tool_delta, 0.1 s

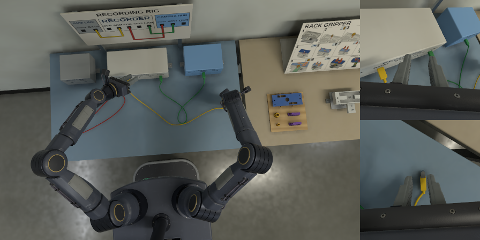R 246 1321 241, 14 98 13, 61 2 -79, 25. L -225 1214 334, 57 61 56, 82 -39 -41, 29. Base. Camera 1378, 0 99 11, 100 0 0

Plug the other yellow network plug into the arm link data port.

R502503511498499501500 L504501501498507501500
